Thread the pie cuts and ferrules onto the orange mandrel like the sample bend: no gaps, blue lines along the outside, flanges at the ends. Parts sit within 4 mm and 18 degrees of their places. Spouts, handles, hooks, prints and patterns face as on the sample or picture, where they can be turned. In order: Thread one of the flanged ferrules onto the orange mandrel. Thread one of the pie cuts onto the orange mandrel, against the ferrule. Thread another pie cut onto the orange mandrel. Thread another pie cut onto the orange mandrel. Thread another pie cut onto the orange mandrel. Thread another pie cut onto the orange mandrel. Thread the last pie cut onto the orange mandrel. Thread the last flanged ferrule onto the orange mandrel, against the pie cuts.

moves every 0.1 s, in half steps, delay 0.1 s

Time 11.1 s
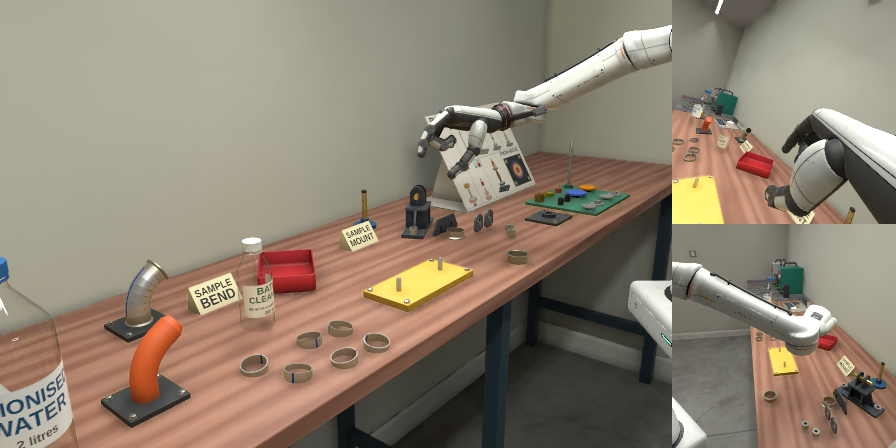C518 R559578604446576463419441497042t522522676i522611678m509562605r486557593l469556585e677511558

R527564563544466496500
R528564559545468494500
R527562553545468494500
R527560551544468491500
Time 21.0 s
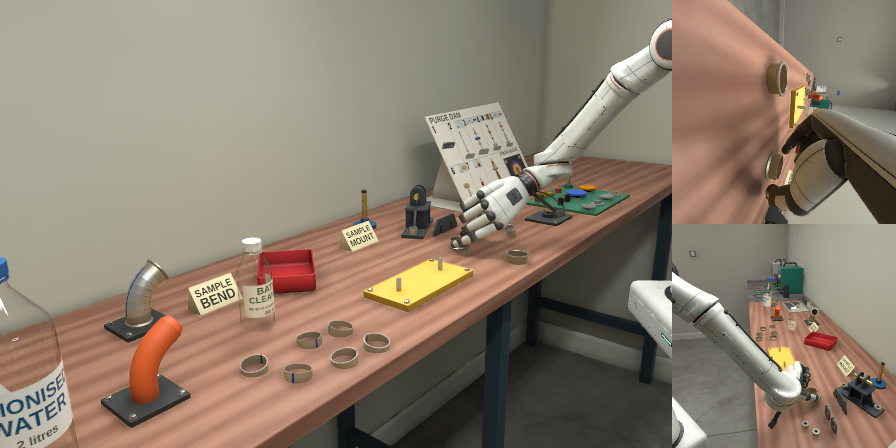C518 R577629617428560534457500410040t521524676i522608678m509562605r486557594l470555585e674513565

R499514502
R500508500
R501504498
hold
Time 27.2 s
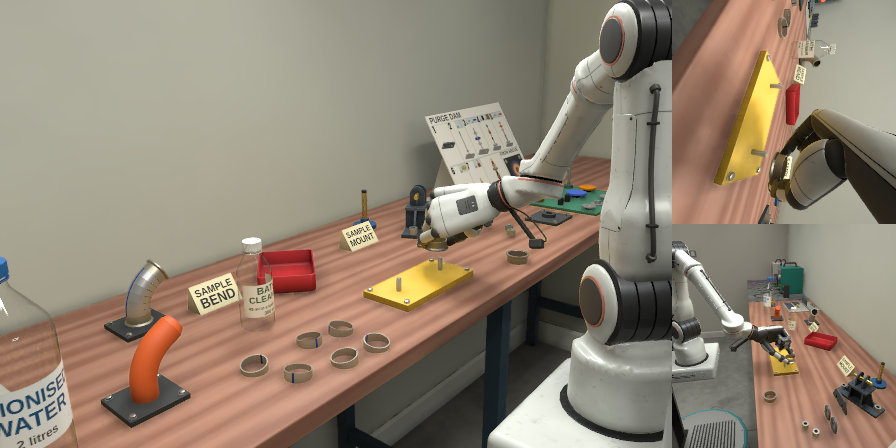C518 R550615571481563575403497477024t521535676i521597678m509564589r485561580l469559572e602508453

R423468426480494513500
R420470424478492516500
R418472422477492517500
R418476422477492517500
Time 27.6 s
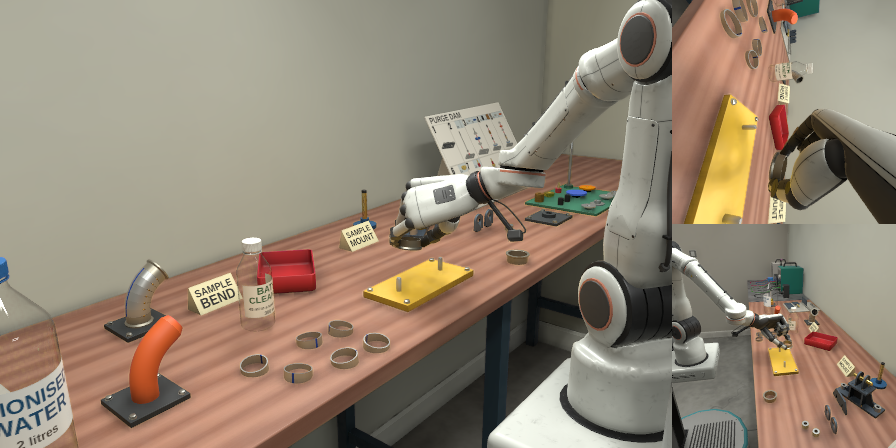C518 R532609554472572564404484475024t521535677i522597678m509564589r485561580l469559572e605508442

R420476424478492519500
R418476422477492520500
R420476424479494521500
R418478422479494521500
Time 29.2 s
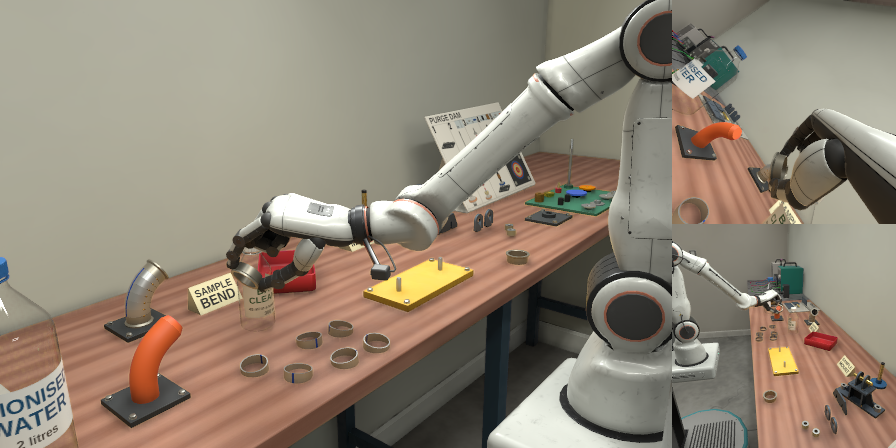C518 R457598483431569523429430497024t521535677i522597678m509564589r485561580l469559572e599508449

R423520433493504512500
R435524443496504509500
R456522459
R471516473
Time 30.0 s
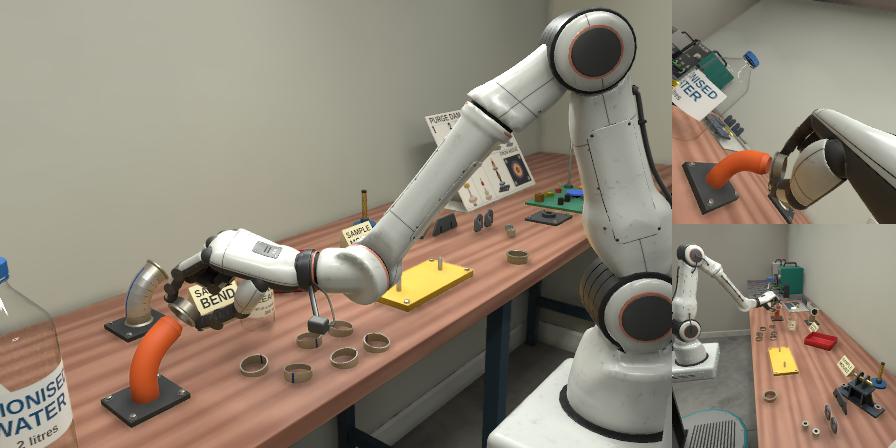C518 R440604467428565523433426502024t521535676i522598678m509564589r485561580l469559572e579511450

hold
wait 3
R503498502
R505498504
hold
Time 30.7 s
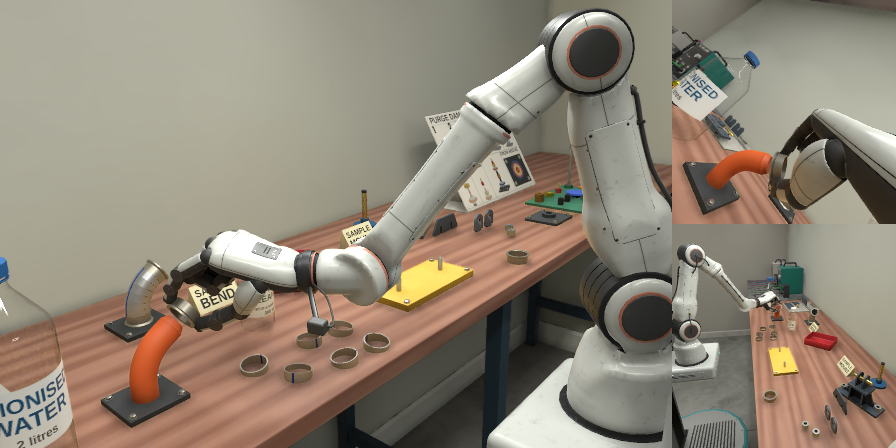C518 R440604468428565523433426502024t521535676i522598678m509564589r485561580l469559572e579511450

hold
R502496501
R500498500
R494504495499500502500
R487510490496500502500
R483512487
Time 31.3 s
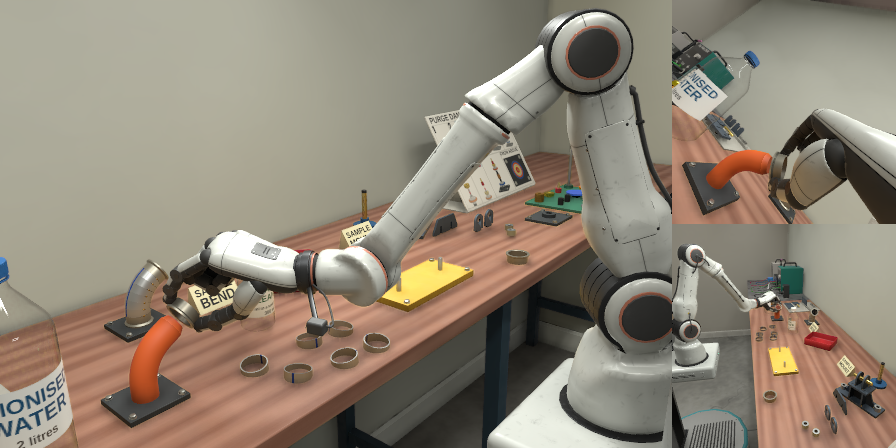C518 R438605467427565523434425502024t521535676i522598678m509564589r485561580l469559572e577512450

R485514483
R486514479
R483514479
R481514478
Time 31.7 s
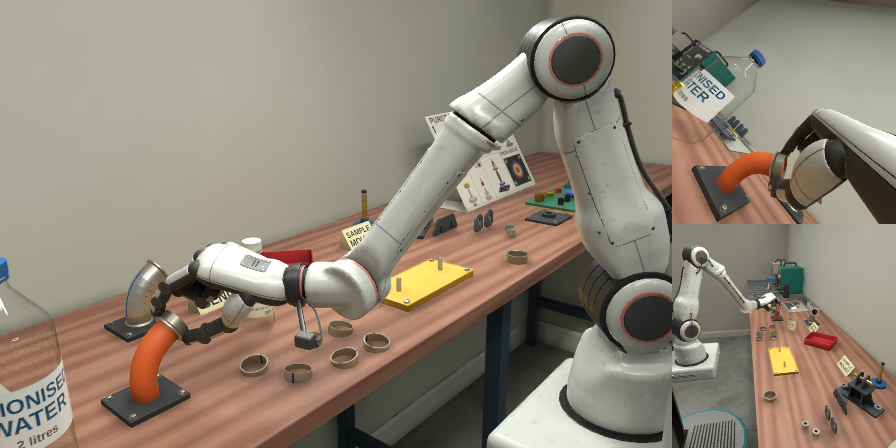C518 R434608463427565522434425503024t521535676i522597678m509564589r485561580l469559572e571514449

R483514479504500498500
R485510483512500491500
R488508483518500483500
R488506483523500477500
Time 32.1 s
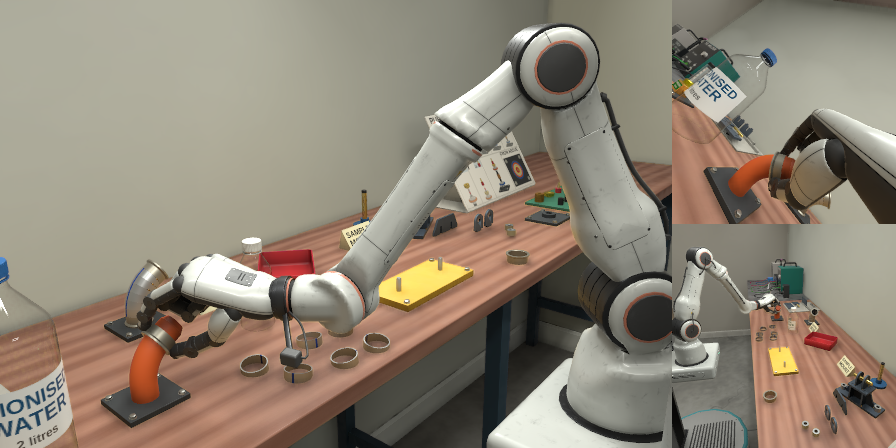C518 R430612459431567526430428499024t521535676i522597678m509564589r485561580l469559572e568515447

R486510482527500475500
R485512483528498473500
R486514482528498473500
R488514483528500473500
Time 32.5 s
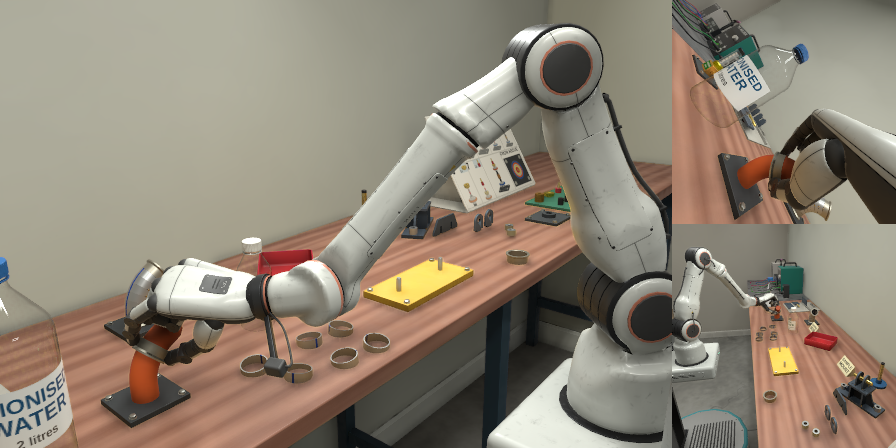C518 R427615456444573540418445486024t522535676i522597678m509564589r485561580l469559572e567515445

R487516485528500473500
R488518486527500475500
R493520487528498476500
R493520487529498475500
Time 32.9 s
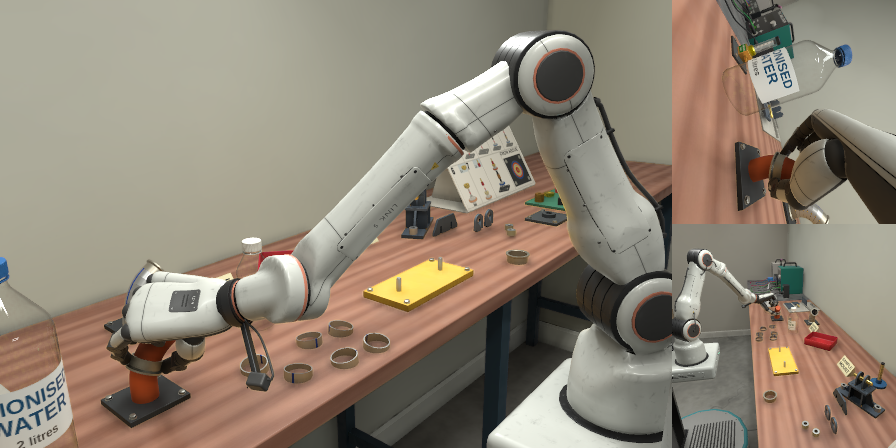C518 R425620453459572555409466477024t522535676i522597678m509564589r485561580l469559572e562518441

R493522490528500473500
R494524491527500475500
R495522494525500477500
R499520494520498480500
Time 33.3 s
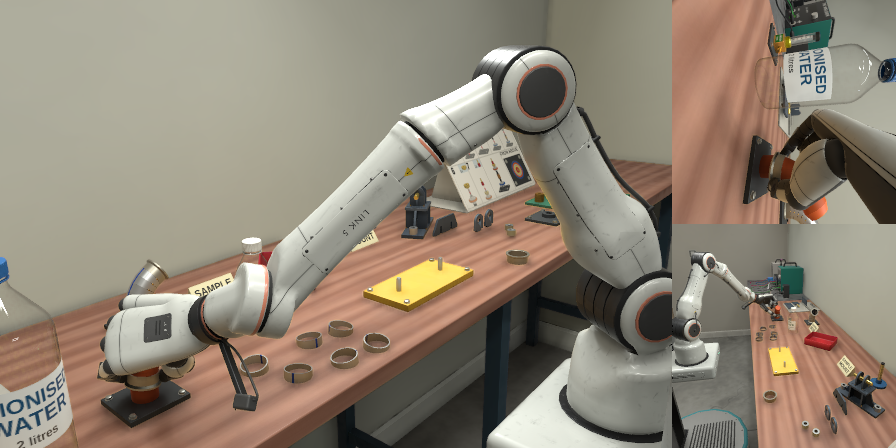C518 R424624452471567568405487472024t521535676i522597678m509564589r485561580l469559572e556521438

R501518498513498490500
R503514500506500495500
R503510500
R502504501
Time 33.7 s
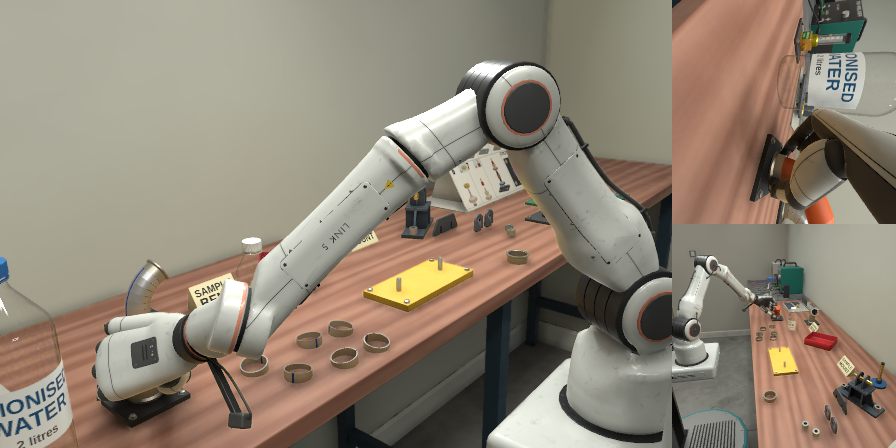C518 R424629451477562575404500471024t521535676i522597678m509564589r485561580l469559572e551525435

R502500501
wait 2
Rt500506499i500494499
Rt501500500i500499500
Rt500499500i500501500
Rt500499500i500502500
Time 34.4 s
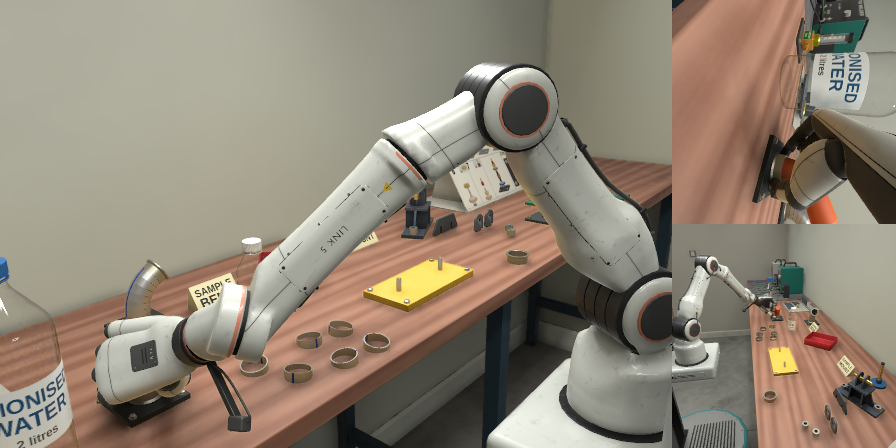C518 R424630451477562575404500471026t521534677i521598678m509564589r485561580l469559572e551525435

Rt500498500i500502500
Rt500497500i500502500
Rt500494500i500505500m500498506r500497504l501498503
Rm500497510r501495505l501497505
Rm500497511r500498508l501497508
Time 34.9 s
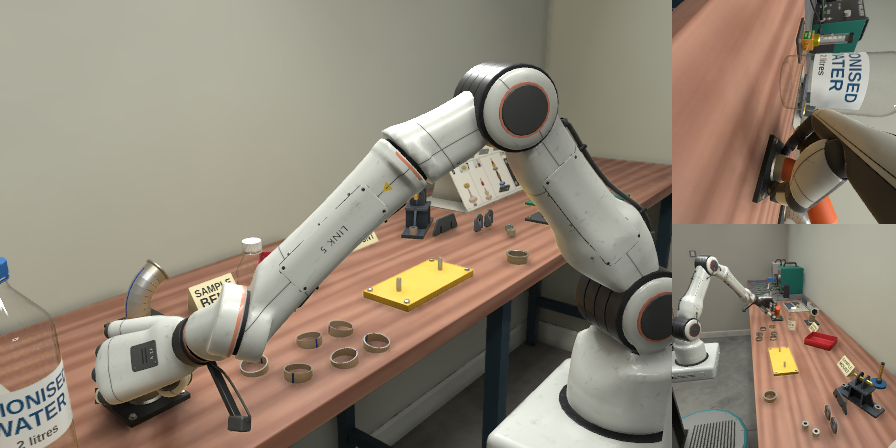C518 R424630451477562575404500471034t521528677i521604678m509562595r486558583l469557575e551525436

Rt501500500m500500509r500499505
R506488492500496503500m500501506r500499504l500500504
R515472477500492503500r500500503l500500503
R524460468500482503500r500500503
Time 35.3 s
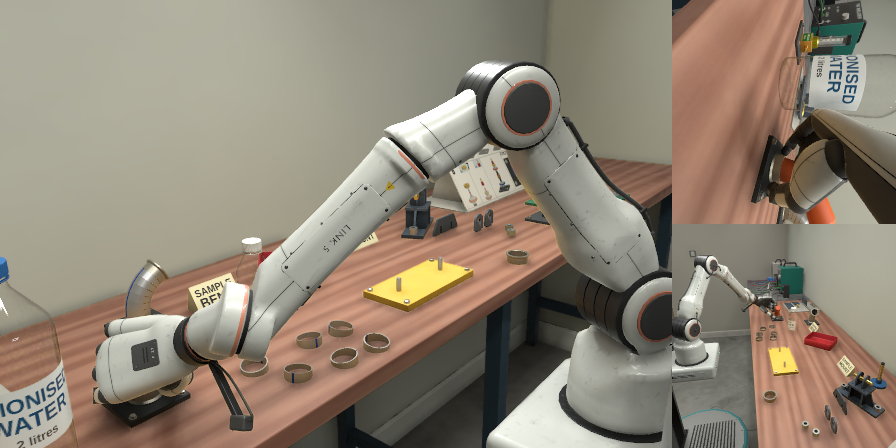C518 R425627449474561575405499468034t521528676i521605679m509562604r486556590l469556582e554524435

R529460475501470506500m500500501r500500503l501500502
R531466486502464507500r500500503
R528478493502466507500l501500501
R523488500502470507500r500501501
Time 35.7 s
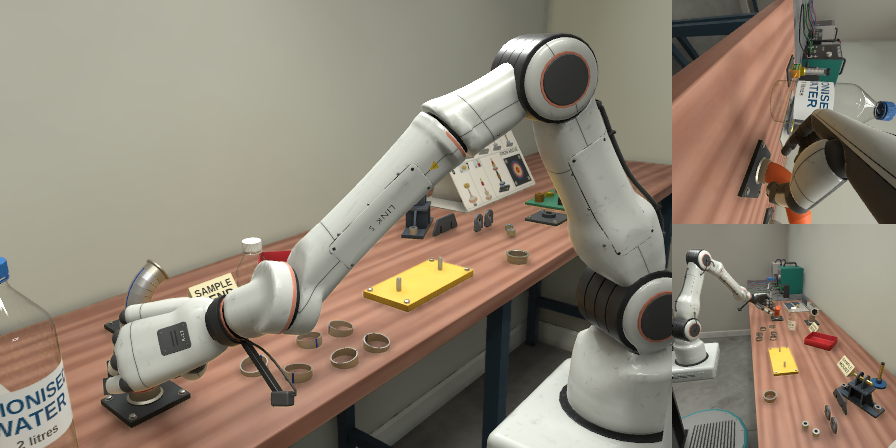C518 R429620444456559568414496449034t522528676i521605679m509561605r486556593l470556584e563518438

R524492505502474507500
R524492508501476506500
R523492510502474507500
R524494511502474507500
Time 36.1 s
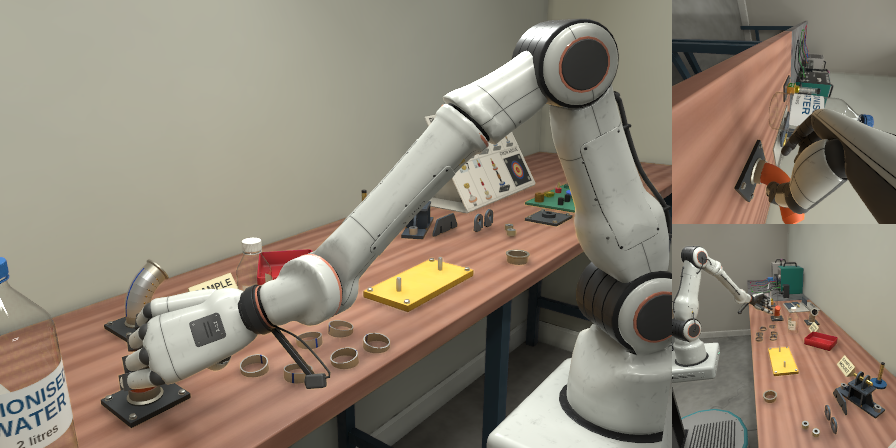C518 R433617444438554558429493430034t522528676i521605679m509561605r486557594l470556585e572513444

R526496512502474507500
R531494516503474510500
R534494518503472510500
R539494522503468510500
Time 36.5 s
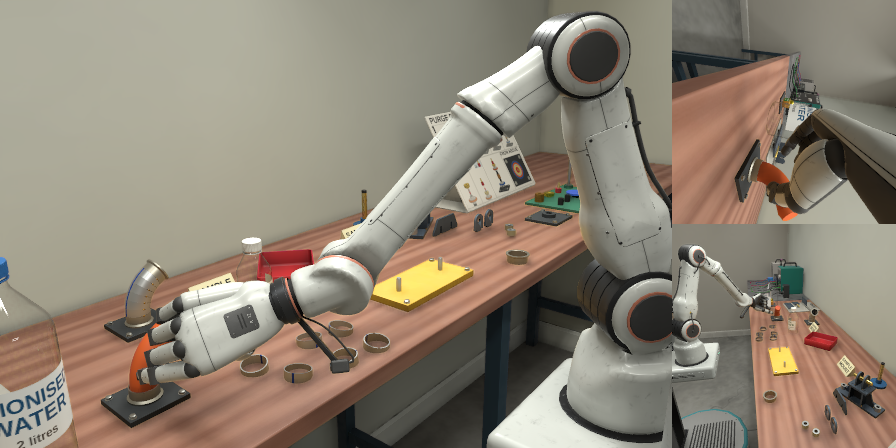C518 R438616446424548544445490417034t522528676i521605679m509561605r486557594l470556585e577511448

R545494527504464511500
R556494533507458510500
R566492538506454509500
R576492546505450506500
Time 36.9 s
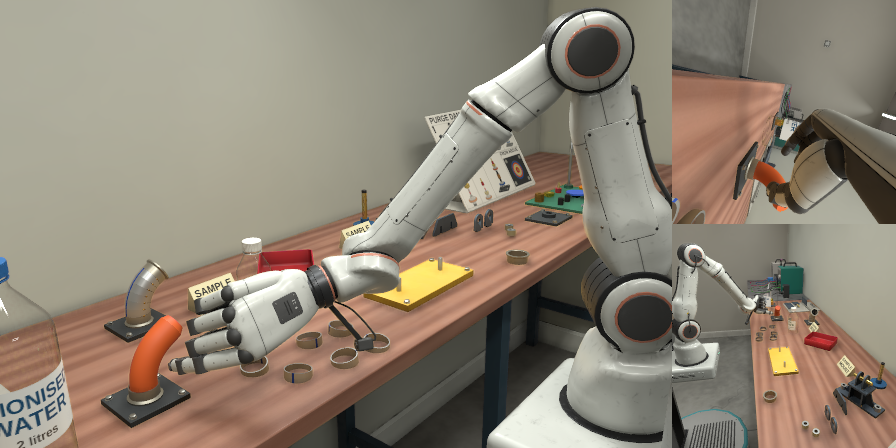C518 R449613451410539520474490404034t522528677i521605679m509561605r486557594l470556585e581511454

R585496550506448502500
R587498554508448496500
R589498555509446492500
R584500554510446487500
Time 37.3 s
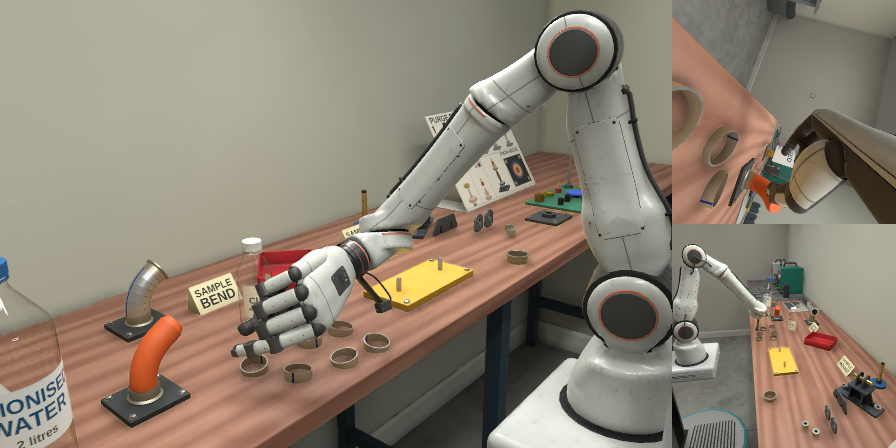C518 R468612460409539485515495401034t522528677i521605679m509561605r486557594l470556585e581511462

R580504554509448484500
R572506550511448483500
R566508548512446484500
R559512545513444487500
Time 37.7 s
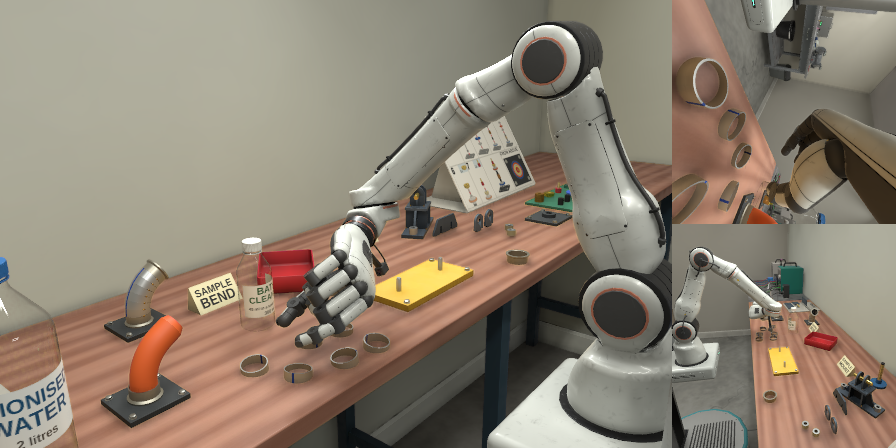C518 R485614469426550455552499415034t522528677i521605679m509561605r486557594l470556585e576515471

R553518543511444489500
R545524540509446489500
R539526535507450490500
R529526527506456495500
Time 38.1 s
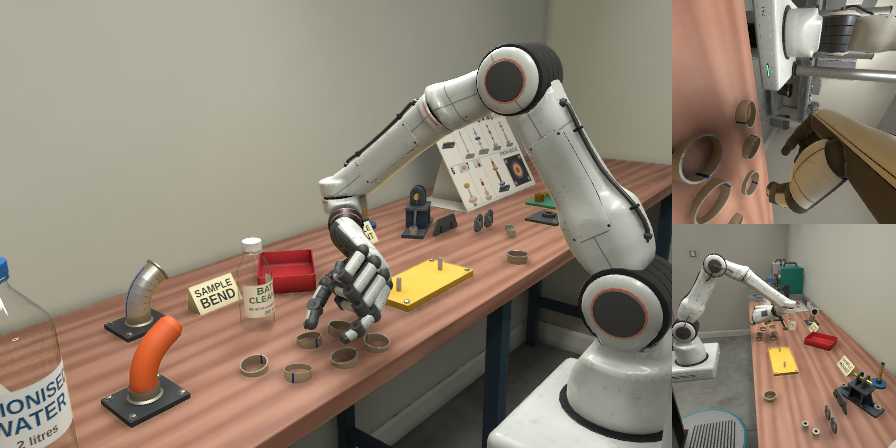C518 R497619477453558433582499442034t522528677i521605679m509561605r486557594l470556585e565523480

R521524519504468498500
R511520511503480500500
R505512504
R503506500
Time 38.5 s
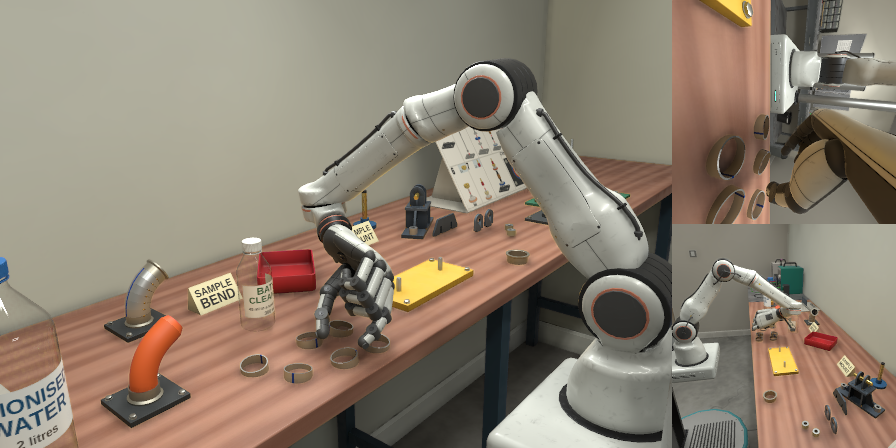C518 R500623479466559427590499457034t522528677i521605679m509561605r486557594l470556585e560527482

R503502500500498500500
hold
hold
hold
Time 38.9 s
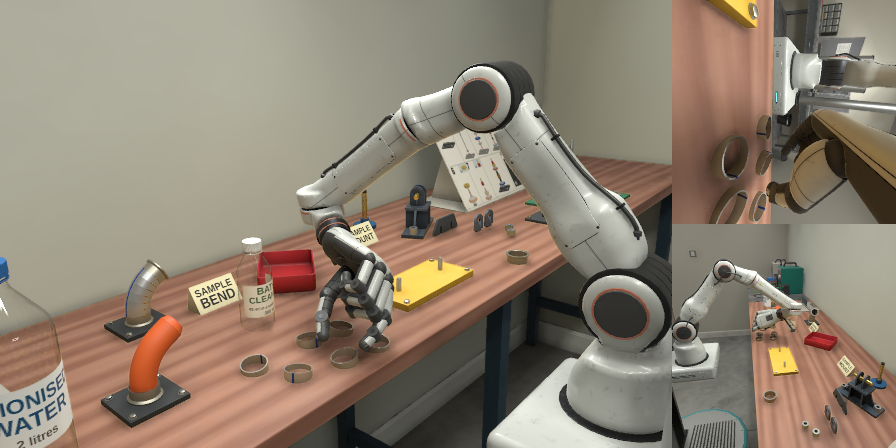C518 R500624479466559427591499458034t522528677i521605679m509561605r486557594l470556585e559527482

hold
hold
hold
R502498497
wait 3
R504514501500502500500
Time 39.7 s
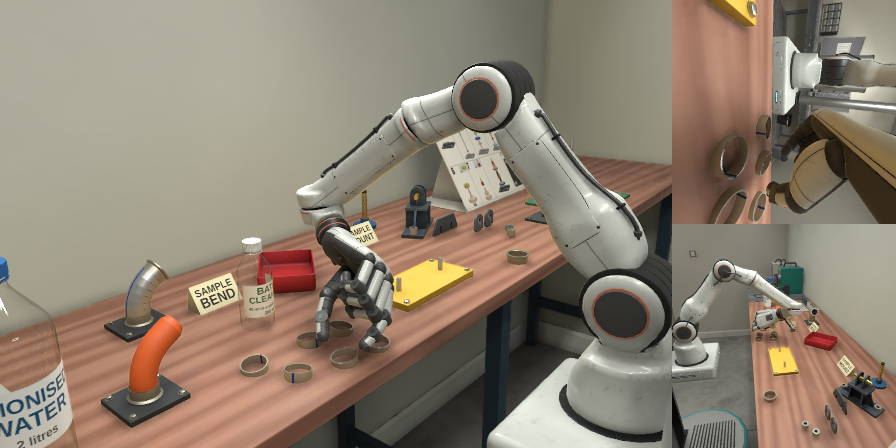C518 R500624479466559427591499458034t522528677i521605679m509561605r486557594l470556585e559527482

R504528501503504500500
R504530501
R506524499500502500500
R504518498
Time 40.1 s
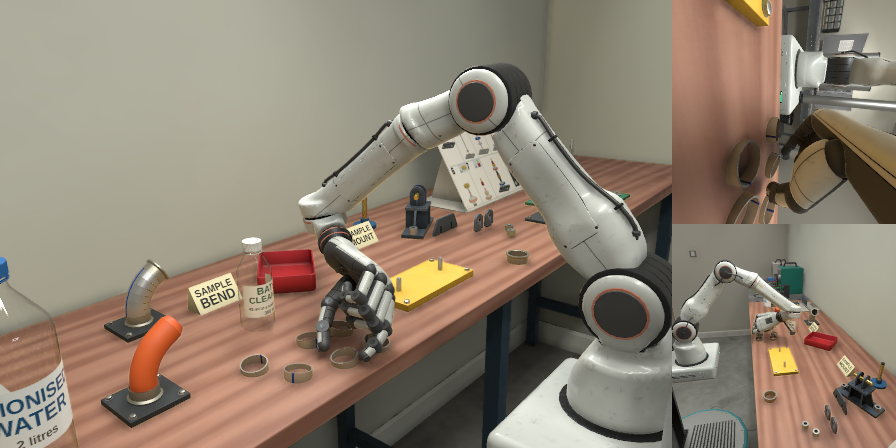C518 R501629479465560428590499456034t522528677i521605679m509561605r486557594l470556585e559528483

R503512500
hold
hold
Rt501502500i500495499
Rt501508500i500493499
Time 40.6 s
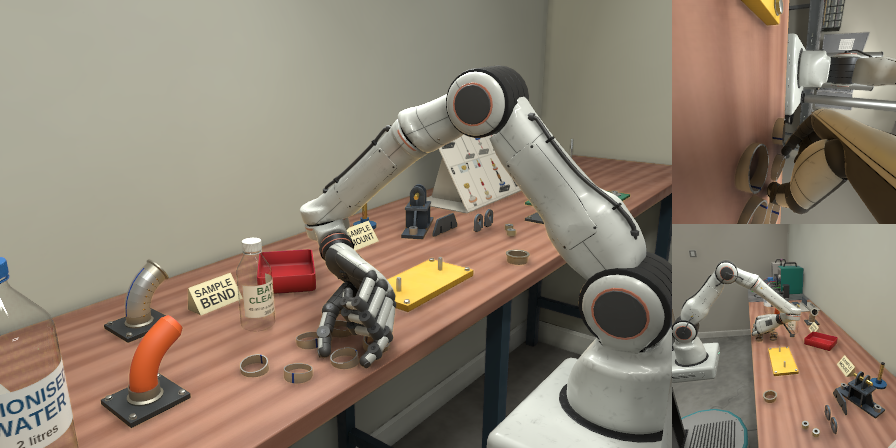C518 R501632479465560428589499455034t520528676i521605678m509561605r486557594l470556585e558529484

Rt501511500
Rt502504500i501495500
Rt502504500i501496500
Rr500500499
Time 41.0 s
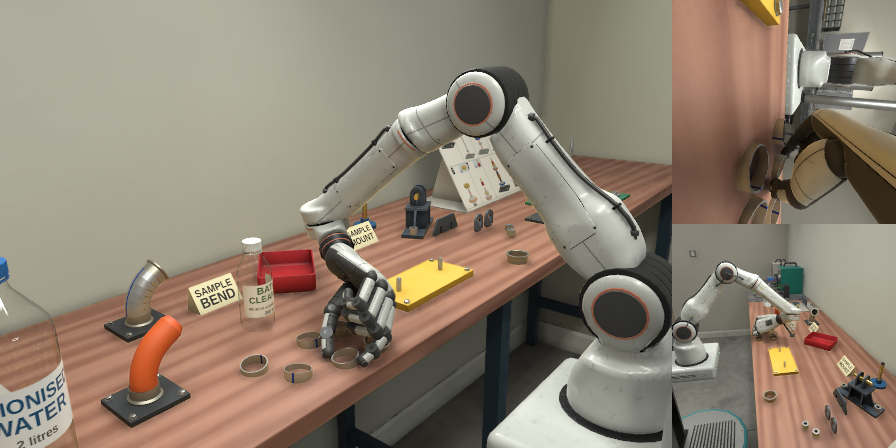C518 R501632479465560428589499455025t520535677i521600678m509561605r486557594l470556585e558529484

Rt502508498i501492498m500500496r500500496l500500497
Rt502512497i502488497m500499495l501500496
R501500498500502500500m500500495r500500496
R501492498500512497500i502488498m500500495r500500496l501501496
R500482497498526496500m500500496r500500496
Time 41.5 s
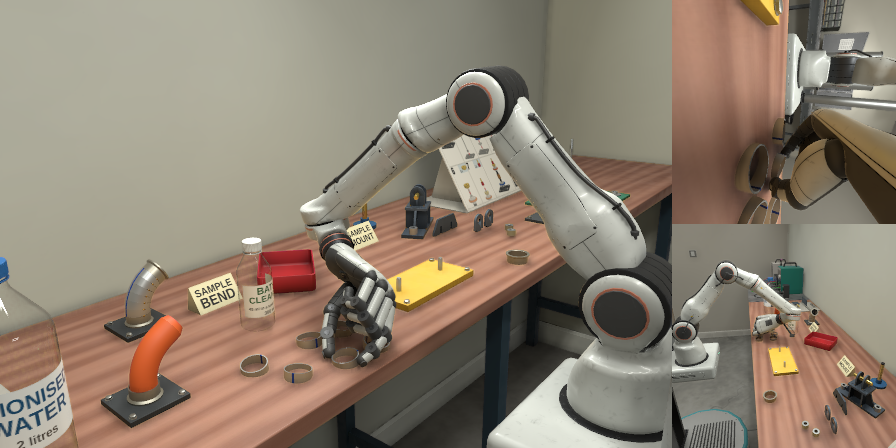C518 R501632479464560428589499455022t520537676i521599677m509561600r486557590l470556581e558529484

R501476496496540492500m500500496r500501496l500501497
R501476496493550490500t501511498i501489498m500500496r500501496l500501497
R496478495491552488500m500500496r499501496l500501497
R494478495491552488500m500501496r499501496l500501497
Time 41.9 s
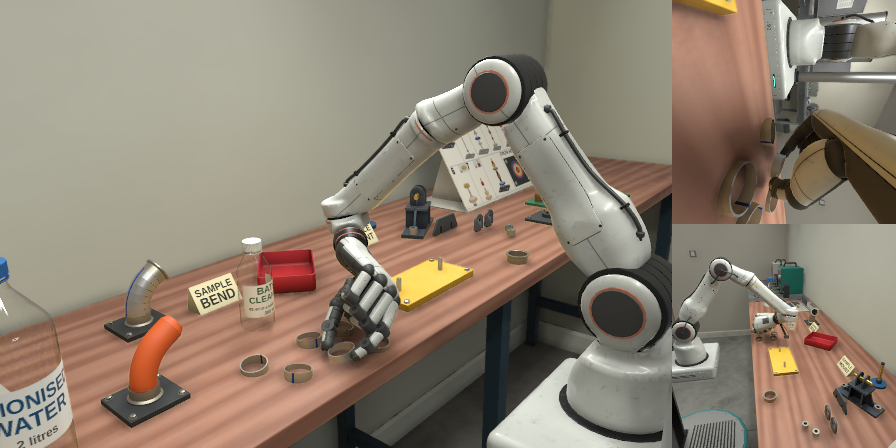C518 R499627479447561441569491428022t521536676i522599678m509561594r486558584l470558576e568522482

R491480496490552487500
R490478493490554487500m500502498r500502498l500501498
R488478493490552487500
R486476492490552487500
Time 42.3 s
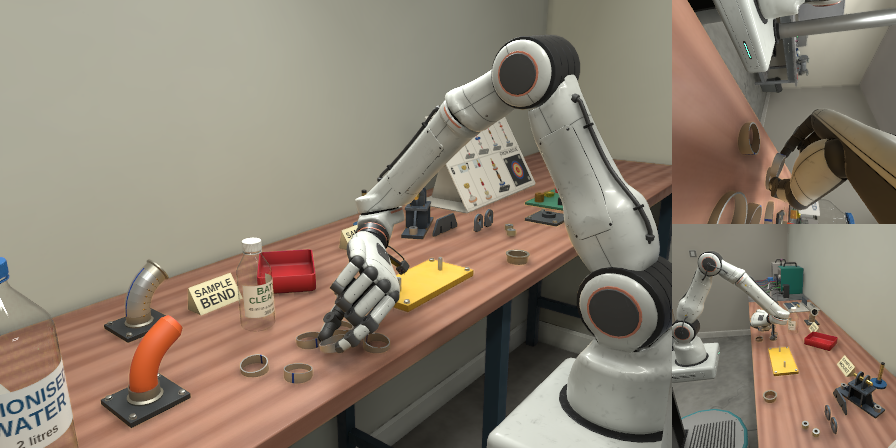C518 R496624479435564459539481410023t521536676i522598678m509563590r486559580l469559573e575517477

R480476493489552489500m500501499r499502499
R477474490489552489500
R473472492488554486500
R469470491488552486500
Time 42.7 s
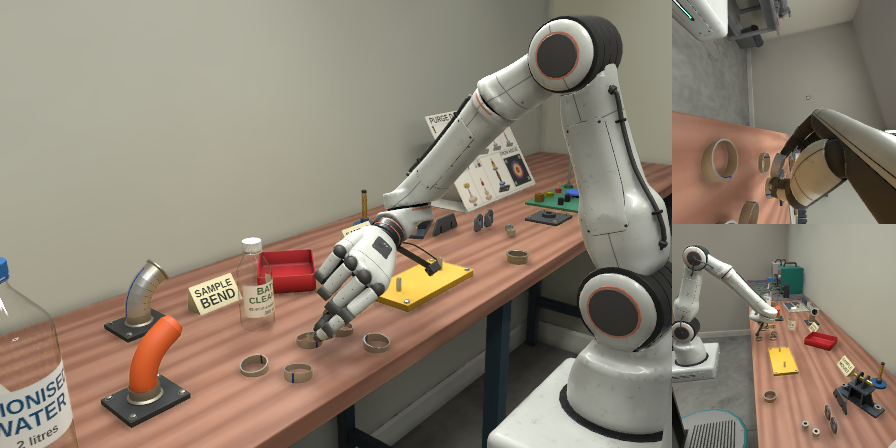C518 R491619478430569481498472404024t521536676i522598678m509564589r485561579l469559572e585512467

R462466491489552489500
R453464489489552489500
R442458491487552487500
R432456491485550486500
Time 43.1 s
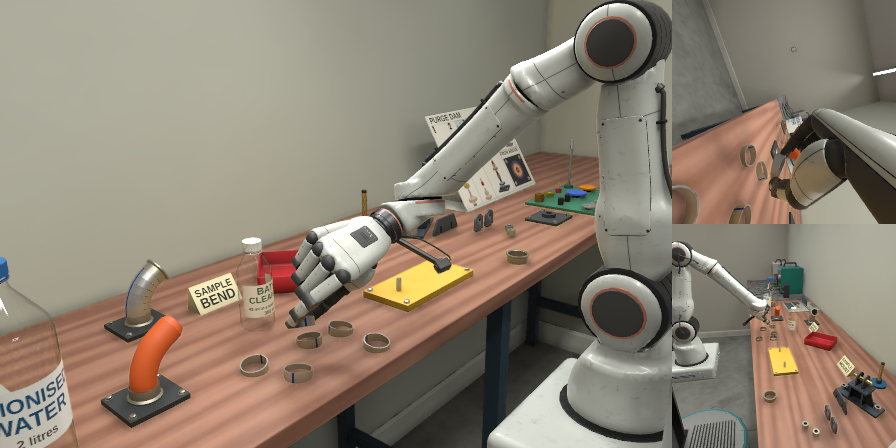C518 R481613478436577504453466419024t521536676i522598678m509564589r485561579l469559572e598508452

R419454488487552485500
R410456486488550483500
R420462486493542487500
R428470485497538490500
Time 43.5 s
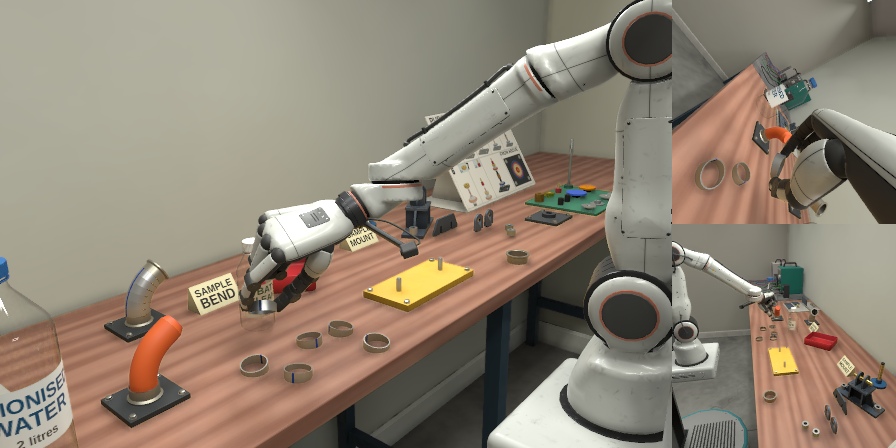C518 R464605476453587518422468446024t521536676i522598678m509564589r485561579l469559572e599508449

R438476485499536494500
R447480484499532502500
R458484486498528506500
R464488488498528506500
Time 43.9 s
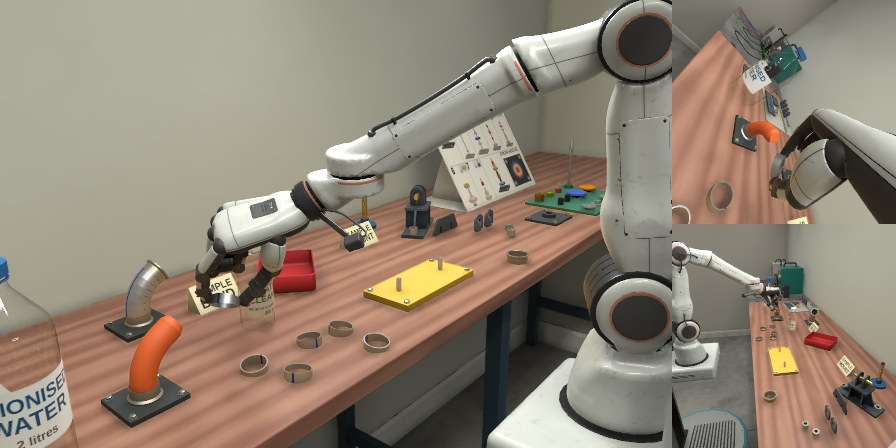C518 R452602474463589527409472470024t521536676i522598678m509564589r485561579l469559572e595508450

R470490490498526506500
R483492492498518506500
R492490494500508507500
R494490495498504509500
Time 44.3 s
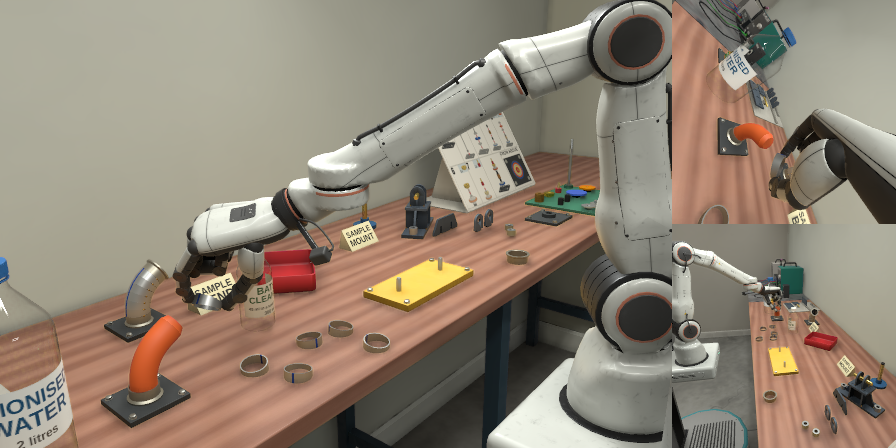C518 R447602473466589531406469485024t521536676i522598678m509564589r485561579l469559572e592508450

R494494495498504509500
R495498496498504509500
R497498498497506508500
R498500496497506508500
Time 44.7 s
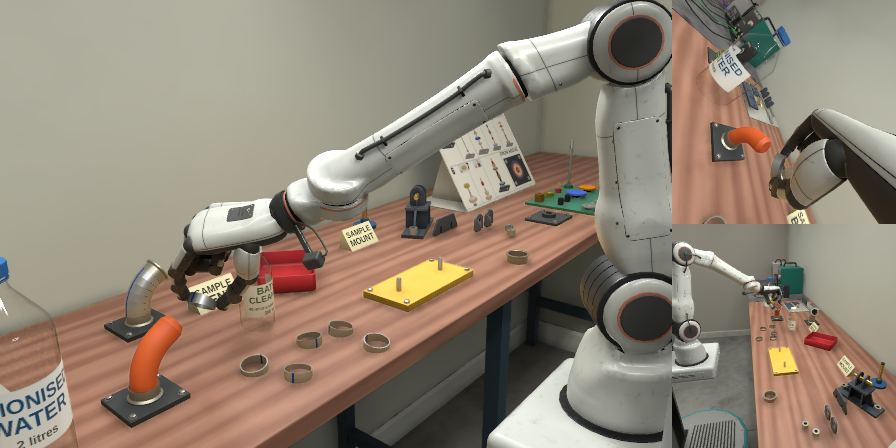C518 R445601472463587531407464489024t521536676i522598678m509564589r485561579l469559572e591508449

R498500496498506506500
R497498498496506505500
R496498499496506505500
R497500498499506504500
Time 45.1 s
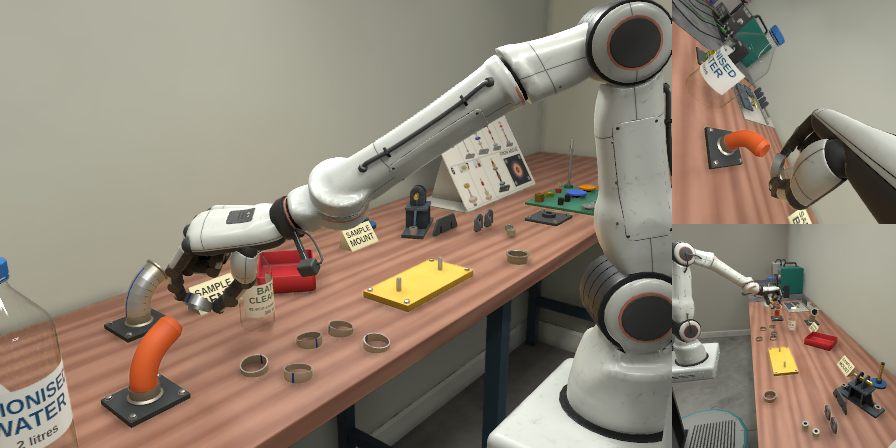C518 R444602471460587531408460495024t521536676i522598678m509564589r485561579l469559572e591509449

R498500499499508504500
R497502498494510508500
R490506493487516517500
R487510487482520527500
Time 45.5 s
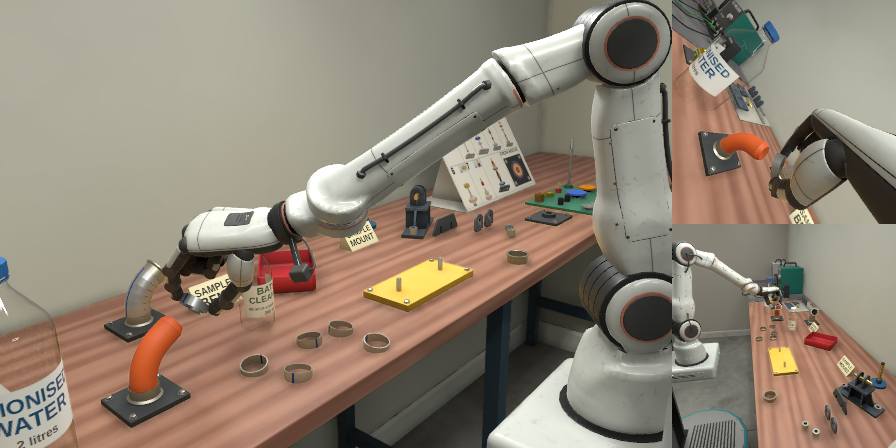C518 R442602470458585531411455503024t521536676i522598678m509564589r485561579l469559572e588509449

R489510489485514523500
R492506491489508514500
R495508494493506510500
R498504493
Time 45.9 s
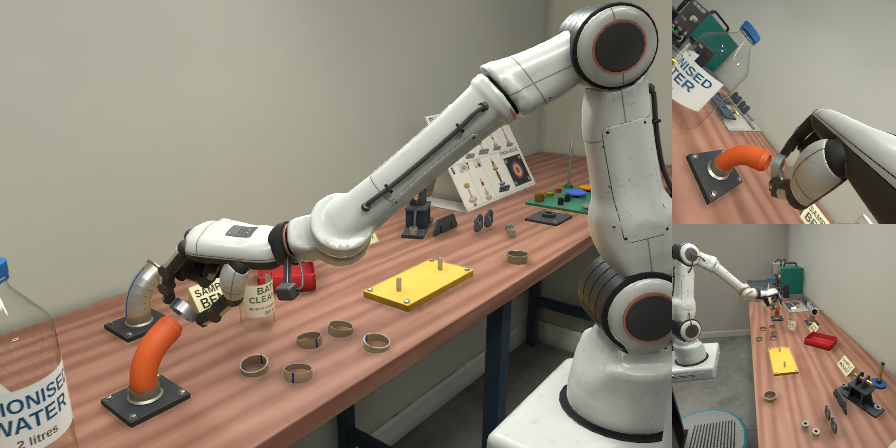C518 R439604468449582527419444517024t521536676i522598678m509564589r485561579l469559572e585510448

R500502497
hold
hold
hold
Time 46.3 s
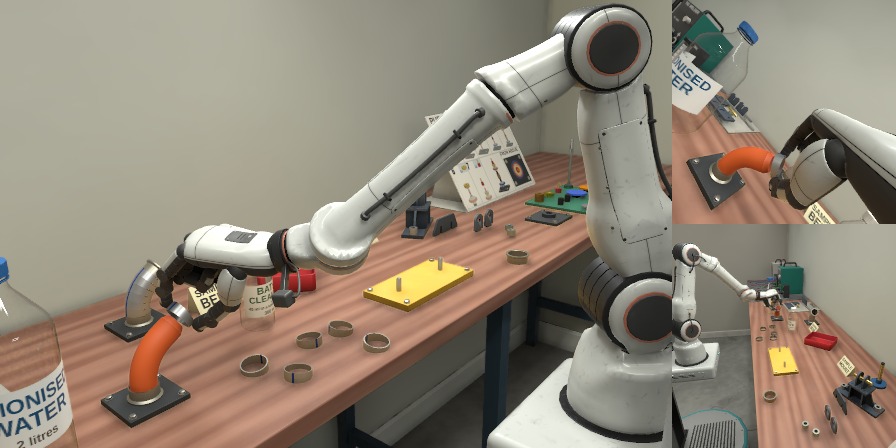C518 R438605467448581526420443518024t521536676i522598678m509564589r485561579l469559572e583510448

R496502492498500499500
R489508484497500498500
R485514481
R485512483t500511498
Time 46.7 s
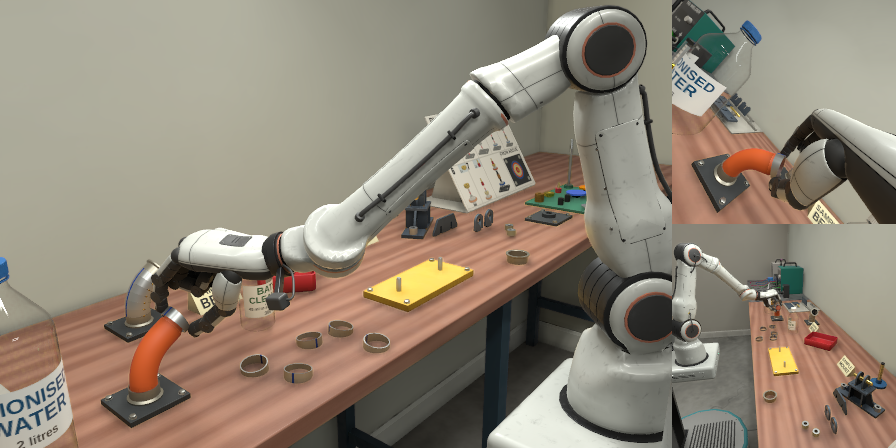C518 R436606465449582525419444519024t521536676i522598678m509564589r485561579l469559572e581510448

R485514481
R483514479501500498500
R482514481505500496500
R485510483509500492500
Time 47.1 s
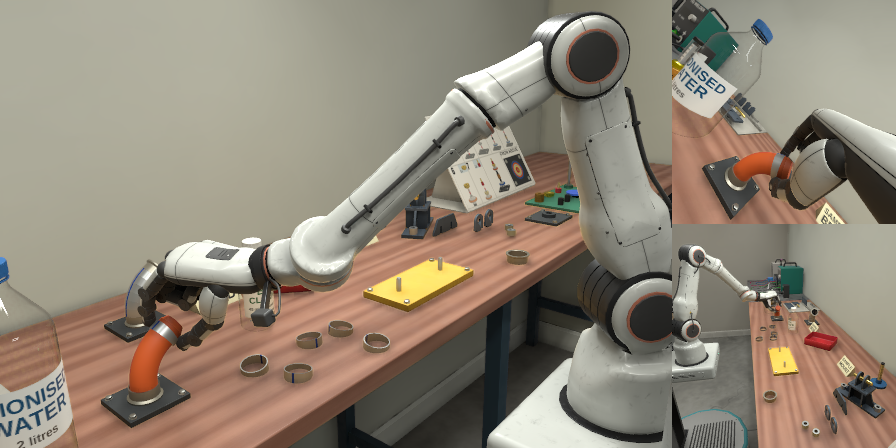C518 R432610461450582526419445519024t520536676i522598678m509564589r485561579l469559572e576512447

R486508482517500485500
R485510481524500478500
R483512479527498475500
R483514479527498475500
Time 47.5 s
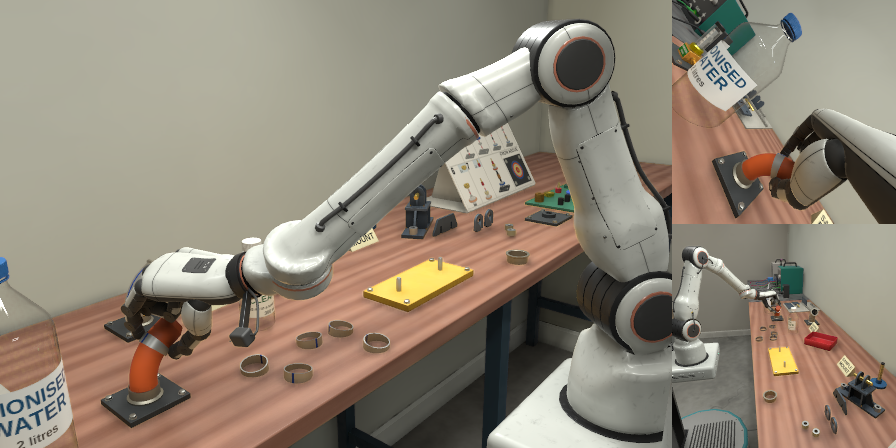C518 R428613456463584540411456510024t520536676i522598678m509564589r485561579l469559572e569515443

R485514483527500475500
R488516483527500475500
R488518483527498475500
R489520484529498475500
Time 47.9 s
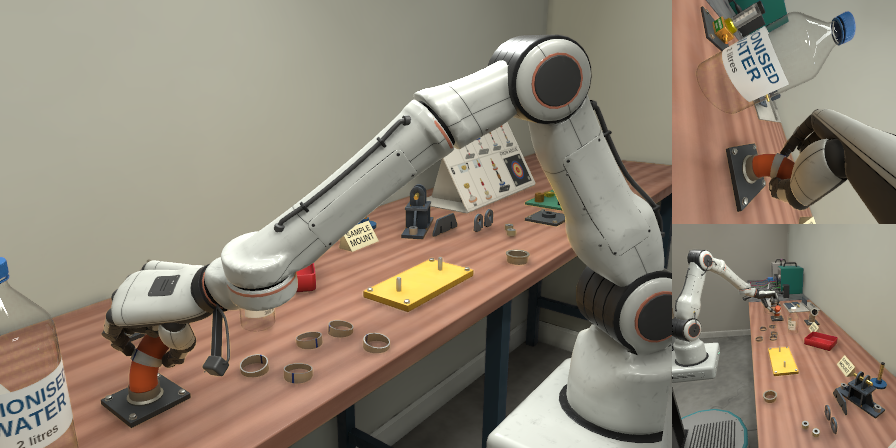C518 R426617454479580557404472502024t520536676i522598678m509564589r485561579l469559572e560519439

R490522487529500475500
R490524487527500475500
R491524488525500477500
R493522492526498479500
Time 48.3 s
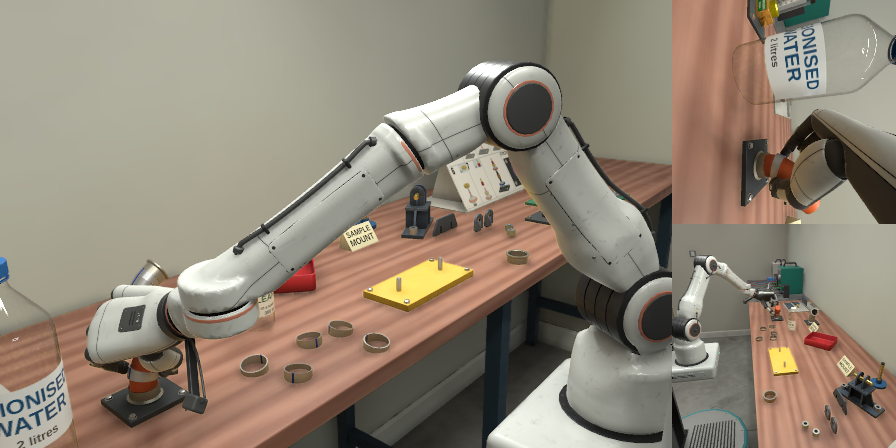C518 R424621452491571570401489499024t520536676i522598678m509564589r485561579l469559572e552525435

R495518494522498481500
R500512497515500487500
R501506498
hold
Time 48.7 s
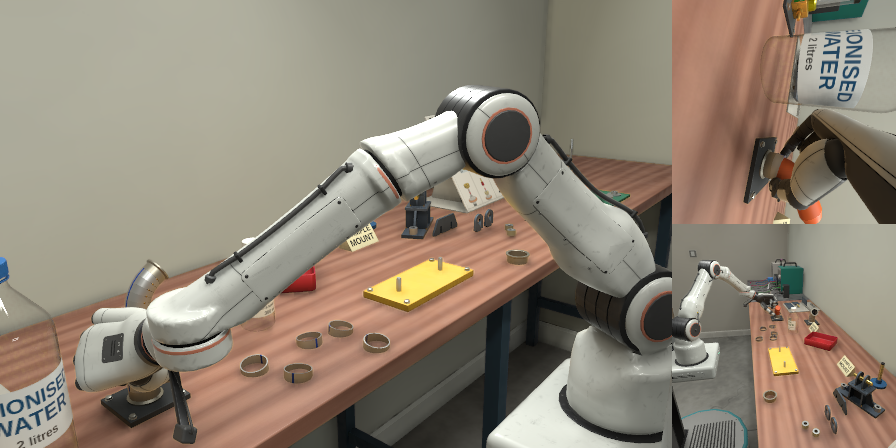C518 R423625451499560580400502498024t520536676i522598678m509564589r485561579l469559572e545532430

hold
R503498500500500500500t502509498i501492498
Rt500503500i500497500
R502500501t500499500i500501500
Rt500499500i500501500
